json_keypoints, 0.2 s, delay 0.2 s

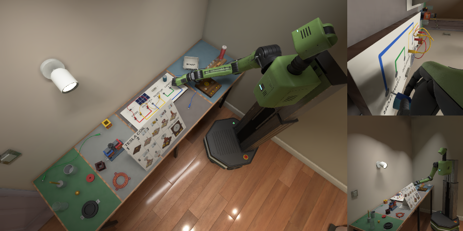R 535 -429 60, 49 -69 -53, 82 57 0, 0, tips 19 35 106, 19 56 108, 6 45 63, -10 43 55. Base. Camera 702 442 1238, -9 -43 -90, -98 18 1
{"arm": {"points": [476.5, -345.5, 123.8, 526.5, -434.7, 60.2, 543.2, -423.0, 60.3], "thumb": [19.0, 35.1, 105.6], "index": [19.1, 55.8, 107.7], "middle": [6.2, 45.2, 62.5], "ring": [-9.8, 42.9, 55.4]}, "base": [0.0, 0.0, 0.000]}

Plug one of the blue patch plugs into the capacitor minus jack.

{"arm": {"points": [476.7, -346.9, 121.2, 526.8, -435.9, 57.4, 543.3, -424.5, 57.5], "thumb": [20.8, 44.0, 101.6], "index": [20.6, 46.8, 101.9], "middle": [6.3, 44.8, 62.9], "ring": [-9.8, 42.5, 55.8]}}
